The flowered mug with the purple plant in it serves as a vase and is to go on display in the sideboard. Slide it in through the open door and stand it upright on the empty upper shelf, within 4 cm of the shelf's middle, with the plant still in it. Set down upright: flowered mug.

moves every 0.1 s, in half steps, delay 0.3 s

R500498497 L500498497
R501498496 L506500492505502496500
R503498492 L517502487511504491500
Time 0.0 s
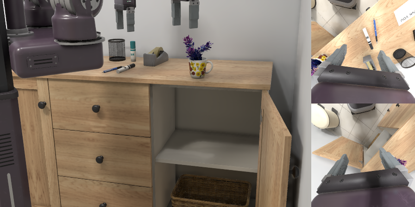C517 R520537593500600500452500588094e479447548 L465550674501600500452500588094e431447633

R512498484500504500500 L531508478518508486500
R522498476500506500500 L541514468522514479500
R533500465500508500500 L548518461525518476500
R542500452500510500500 L552522456525518476500
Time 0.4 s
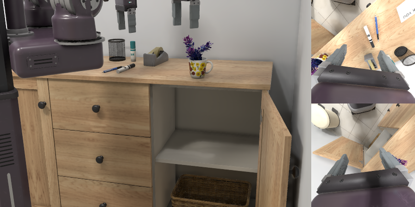C517 R521537592500600500452500588094e479447547 L468551672505600506454498589094e431447631

R539498452501510498500 L551526453522520476500
R531498461501508498500 L552530451520522475500
R520498472 L553534450520520472500
R512498484498502499500 L557536445518518471500
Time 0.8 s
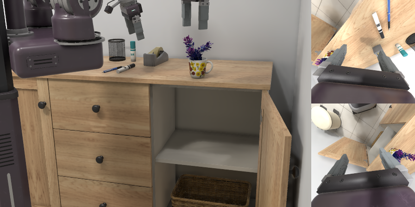C517 R529537584500600500458500591094e482447544 L478556664523595521464488593094e432446624

R504498491 L559534446515518469500
L558536450512516467500
L554532455507514463500
L552532459501512461500
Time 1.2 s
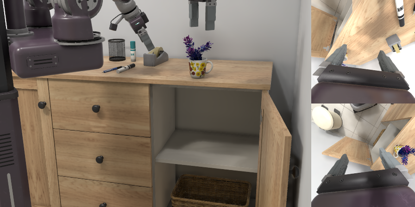C517 R533537578500600500461500592094e484447541 L491565652547583530475480595094e441453621

L549528466495510462500
L544522473492510463500
L542520479490512463500
L539516484486512465500
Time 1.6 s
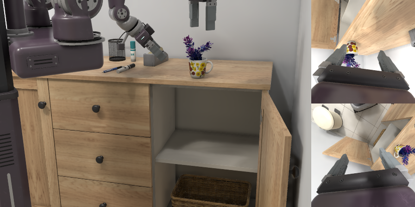C517 R533537578501600500461500592094e484447541 L503572644569567527478484596094e450465622

L531512491488512472500
L521508495491510479500
L511504498495506486500
hold
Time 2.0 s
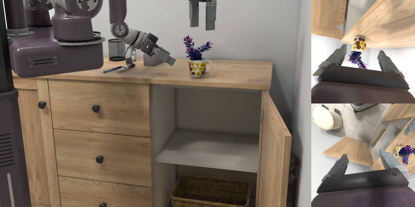C517 R533537578501600500461500592094e484447541 L511575641584552517483496598094e453475626

L500498497
hold
hold
hold
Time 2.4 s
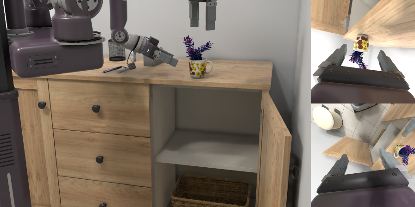C517 R533537578501600500461500592094e484447541 L513576641588545512486500599094e454481629

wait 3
L497496498
hold
L498498499
hold
L503500500
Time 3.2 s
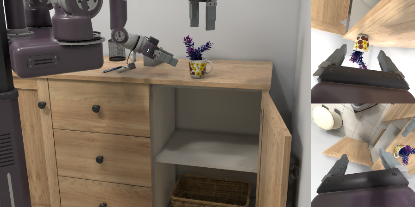C517 R533537578501600500461500592094e484447541 L513576640588545512486500599094e454481629

L512502501
L524504500
L544510504
L557516507
R498498499 L555520505
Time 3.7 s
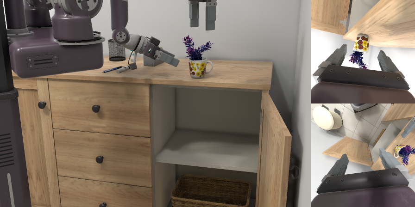C517 R533537578501600500461500592094e484447541 L515577641588545512486500599094e455482629

L548520505500500500497
L545518506
L541518505500500500497
L535516503
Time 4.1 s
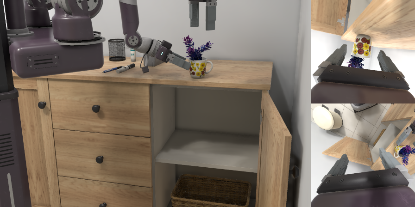C517 R533537578501600500461500592094e484447541 L527581642588545512487500599094e460487628

L525510503500500500497
L512504501
L503500500502500501497
hold
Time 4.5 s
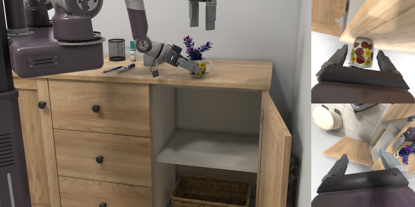C517 R533537578501600500461500592094e484447541 L536585643588545512487500599085e464493627

L497496500500500500497
hold
L498498499500500500497
hold
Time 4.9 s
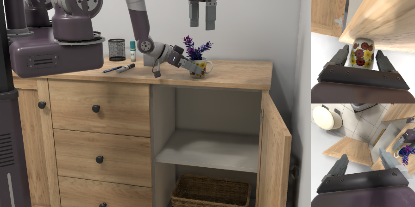C517 R533537578501600500461500592094e484447541 L537585643588546512487500599079e464494627

L498498499500500500497
hold
L498498499501500498497
hold
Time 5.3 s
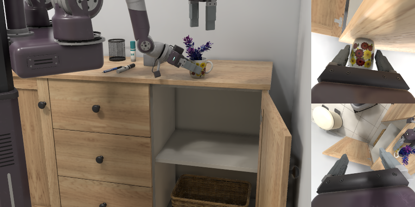C517 R533537578501600500461500592094e484447541 L537585643588546512487500599073e464494627

L498498499500500500497
hold
L498498499500500500497
hold
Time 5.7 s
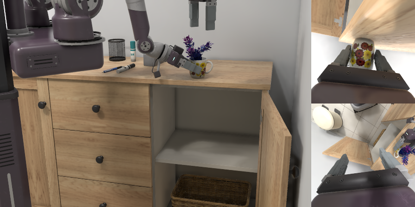C517 R533537578501600500461500592094e484447541 L537585643588545512487500599067e464494627

hold
hold
L498494499500500500494
L498490499
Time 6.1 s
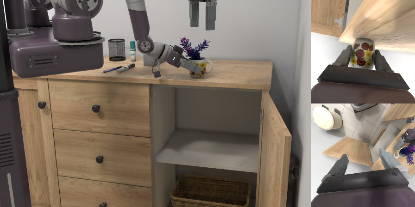C517 R533537578501600500461500592094e484447541 L537585643588545512487500599066e464494627

L500482500
L500478500
L498476499
L498476499
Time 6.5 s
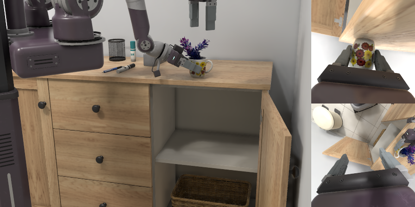C517 R533537578501600500461500592094e484447541 L537584643588546512487500599066e464493626

L498482499
L500486500
hold
hold
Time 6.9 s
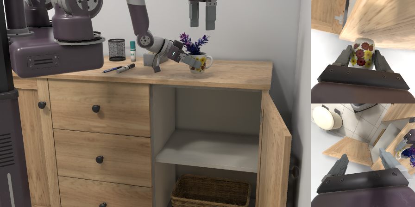C517 R533537578501600500461500592094e484447541 L537580643588546512487500599066e463488626

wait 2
L498496496
L496496492498498499500
L495498489498496499500
L497498483501494498500
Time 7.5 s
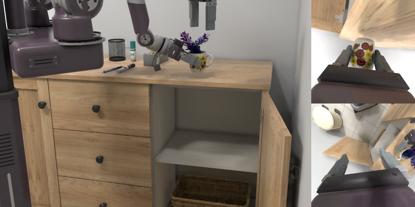C517 R533537578501600500461500592094e484447541 L537579643588546512487500599066e463488626

L498498476501492498500
L493496468500490500500
L494496461500486500500
L492498453500484500500
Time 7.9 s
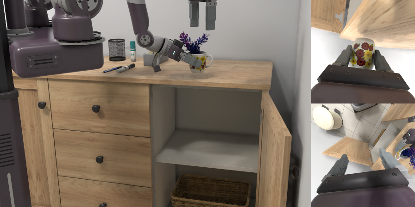C517 R533537579501600500461500592094e484447541 L536579640588545515484500599066e464488624

L491498447501482498500
L490498441501480498500
L488498437500478500500
L490498439500478500500
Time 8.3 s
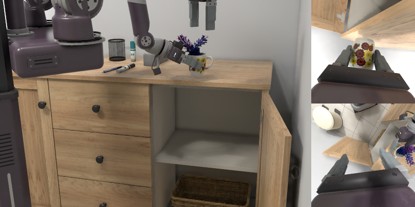C517 R533537578501600500461500592094e484447541 L535579630585545526471500596066e466486611

L489498443500480500500
L492498450500484500500
L493498458500486500500
L495498466501488498500
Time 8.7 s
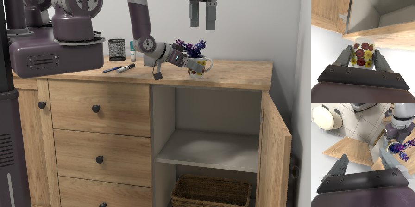C517 R533537578501600500461500592094e484447541 L533579619581545538457500590066e468486599

L494498474500492497500
L496498482498494499500
L497496488500496500500
hold
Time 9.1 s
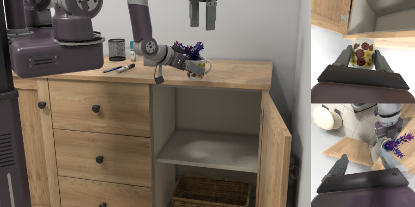C517 R533537578501600500461500592094e484447541 L531579611576545546448500586066e468486587

L497498498
hold
hold
L498496499
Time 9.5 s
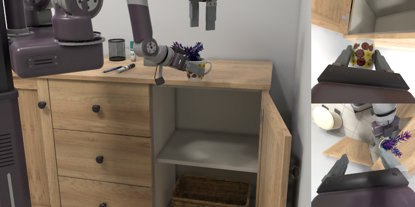C517 R533537578501600500461500592094e484447541 L531579608575545548446500584066e468487584

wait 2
R498502499 L497502500
R498508499e504508501 L497508500e503510500
R497516500e502518501 L497514500e503518500
R497522500e500526500 L497522500e501524498
R496528499e502532501 L498528499e501532498
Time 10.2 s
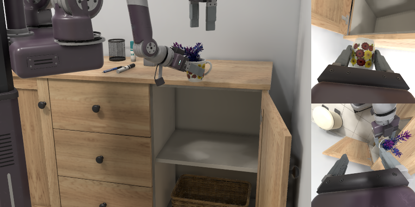C517 R533538578501600500461500592094e484447541 L531580608575545548446500584066e468487584

R496534499e503534502 L498534499e501538498
R497540500e505536504 L497538500e503540500
R498536499e503534502 L499534502e503536500
R498532499e503534500 L499530502e500534500
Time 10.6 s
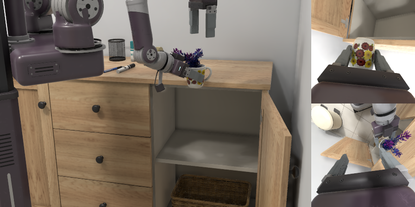C517 R533544578500600500461500592094e484452541 L531586608575545548446500584066e469492584

R497530500e502534501 L497530500e498534499
R497530500e502534501 L496530499e501532498
R497530500e502534501 L498528499e501532498
R497528500e502532501 L498528499e498532499
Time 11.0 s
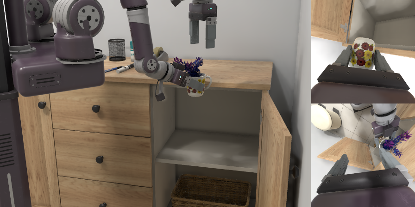C517 R533553578500600500461500592094e485461542 L531595608575545548446500584066e469502584

R497526500e502532501 L497528500e498530499
R498528499e503532500 L497528500e500530500
R498528499e503532500 L497528500e500530500
R497532500e502534501 L498530499e501532498
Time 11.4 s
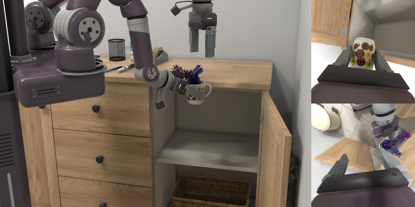C517 R533559578500600500461500592094e485466542 L531601608575545548446500584066e469507584

R497530500e502532501 L500528500e500532500
R497528500e502532501 L497528500e500530500
R497526500e502532501 L497526500e500530500
R497528500e502532501 L498526499e500530500
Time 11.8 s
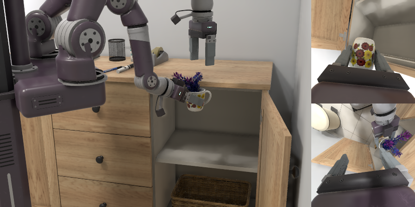C517 R533566578500600500461500592094e485473542 L531608608575545548446500584066e469514584

R498528499e503532500 L500526500e500530500
R498530499e503532500 L497528500e500532500
R497528500e502532501 L497528500e500532500
R497528500e502532501 L498528499e501532498
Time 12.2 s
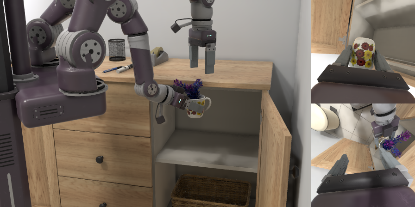C517 R533572578501600500461500592094e485480542 L531614608575545548446500584066e469521584

R498528499e502532501 L498528499500498500500e501532498
R498530499e503532500 L497528500e500532500
R497530500e502532501 L497528500e500532500
R497530500e502532501 L500528500e502532501
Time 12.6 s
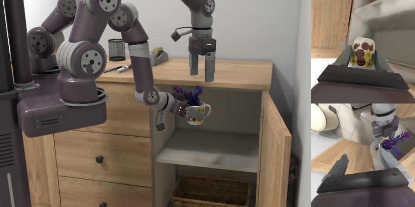C517 R533579578501600500461500592094e485487542 L531621608575545548446500584066e469527584

R497530500e502532501 L500528500e502532501
R498528499e502530501 L498528499e500532500
R497526500e502530501 L497526500e499530502
R497526500e502530501 L497526500e499528502
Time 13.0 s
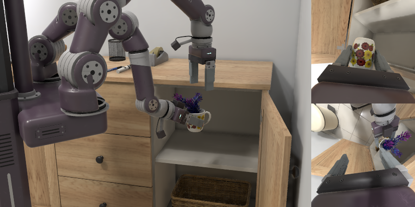C517 R533586578500600500461500592094e485493542 L531628608575545549446500584066e469534583

R497526500e502530501 L498526499e502530501
R498524499e501530498 L498524499e500528500
R498528499e503532500 L498528499e500530500
R498530499e502532501 L497528500e502532501
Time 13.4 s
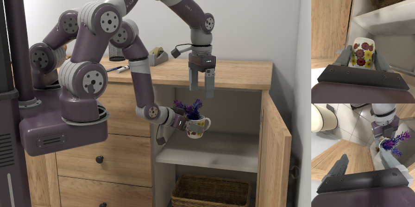C517 R533592578500600500461500592094e485500542 L531634608575545549446500584066e469541584

R497528500e502532501 L499526502e502530501
R499528502e502532501 L499526502e499530502
R497526500e502530501 L498526499e499530502
R498526499e503530500 L498524499e500528500
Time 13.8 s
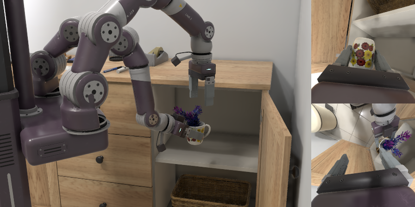C517 R533599578500600500461500592094e485506542 L531641608575545549446500584066e469547583

R498528499e503532500 L498528499e502530501
R497530500e502532501 L500530500e502534501
R497528500e502530501 L499526502e499532502
R497526500e502530501 L497526500e500528500
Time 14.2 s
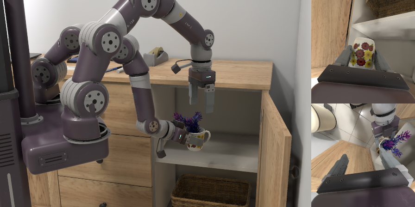C517 R533605578501600500461500592094e485513542 L531647608575545549446500584066e469553583

R498526499e503530500 L498526499e502528501
R500526500e503530500 L498526499e500530500
R500526500e502530501 L498524499e500528500
R497528500e501532498 L498526499e499530502
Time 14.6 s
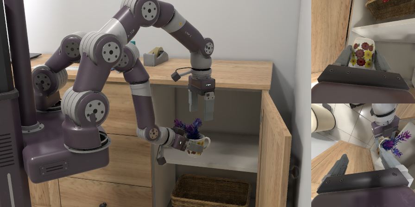C517 R533612578500600500461500592094e485521542 L531655608575545549446500584066e469562583

R497530500e502534501 L499530502e502534501
R497530500e502532501 L499530502e502532501
R498528499e502530501 L498526499e500530500
R498526499e503530500 L498524499e500528500
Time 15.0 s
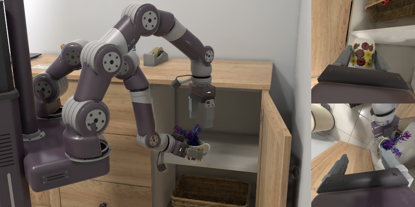C517 R533618578501600500461500592094e485526542 L531660608575545549446500584066e469566583

R497524500e500530500 L498524499e500528500
R497520500e498528499 L499520502e499524502
R498512499e500522497 L499512502e497516500
R500504500e501512498 Le499508502
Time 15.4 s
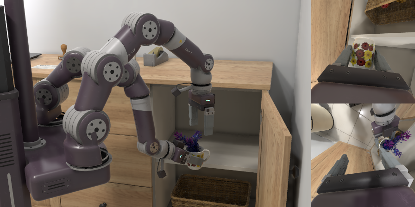C517 R533624578500600500461500592094e485532542 L531666608575545549446500584066e469573583

hold
L498498499
R497500500
hold
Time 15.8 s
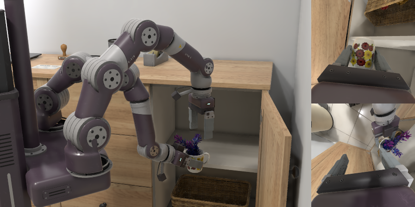C517 R533627578501600500461500592094e484537541 L531669608575545549446500584066e468576584

hold
L499498502
L500498503
L503498510
L505498521501496498500
L508500533501494498500
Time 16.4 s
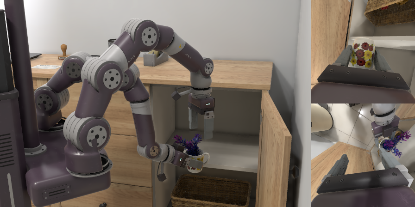C517 R533627578501600500461500592094e484537541 L531669608575545549446500584066e468576584

L512500541500492500500
L516498553500490500500
L518500564500488500500
L520500571498486499500
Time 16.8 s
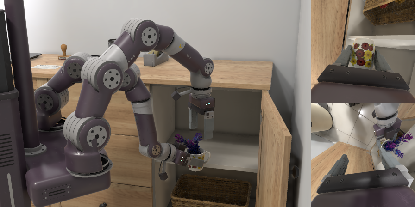C517 R533627578501600500461500592094e484537541 L532669613574545550444500583066e469577586

L521500574500486500500
L521498574501486498500
L521500574501486498500
L521500574500486500500
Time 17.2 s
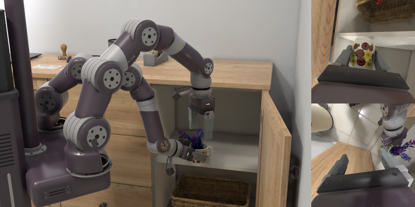C517 R533627578501600500461500592094e484537541 L537670626569546557436500577066e472579594

L521498574500486500500
L521498574501486498500
L521498574501486498500
L522498572500486500500
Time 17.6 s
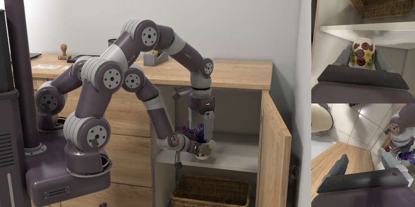C517 R533627578501600500461500592094e484537541 L542671643562545564428500570066e474583603

L520498571500488500500
L519498566501488498500
L518498557501490498500
L514502549501490498500
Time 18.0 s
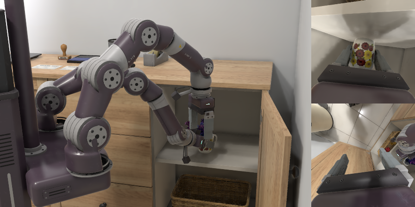C517 R533627578501600500461500592094e484537541 L547671659555545570421500562066e475589611

L513504544501492498500
L511508540501492498500
L510510534500494500500
L507506525500496500500
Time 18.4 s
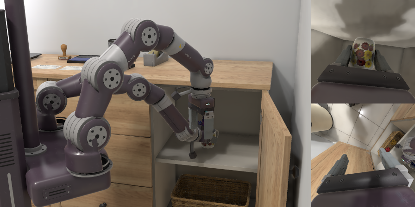C517 R533627578501600500461500592094e484537541 L551672672549545575416500555066e476596616

L504502515501498498500
L503500507
L500500503
hold
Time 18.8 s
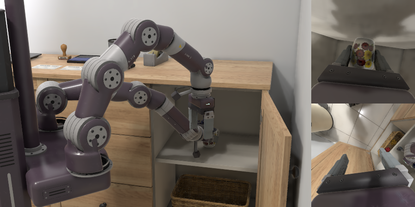C517 R533627578501600500461500592094e484537541 L553675680545546577414500551066e476604620

hold
L498498499500498500500
hold
L498502499
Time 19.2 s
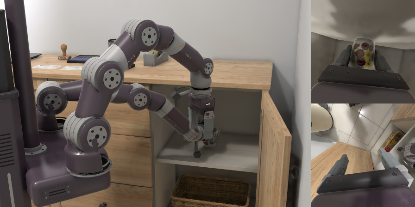C517 R533627578501600500461500592094e484537541 L554675681545545577414500550066e476606620

L500504500
L500504500
L498502499
L497504498
